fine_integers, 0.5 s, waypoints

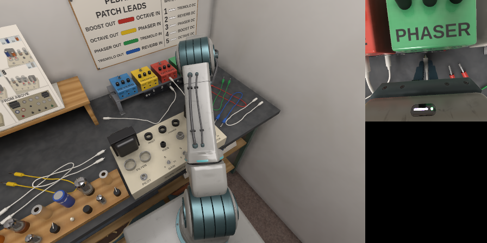R 679 -326 44, 35 3 -94, 7 -100 -1, 11. Base. Head -30 50. Camera -9 111 666, 56 -32 -76, -50 -87 0
67941,-32587,4371,-30716,-1004,-5526,1053,0,0,0,-5225,8663

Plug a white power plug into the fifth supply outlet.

69302,-32395,4471,-30718,-1010,-5540,47,-10,0,-1,-5221,8662
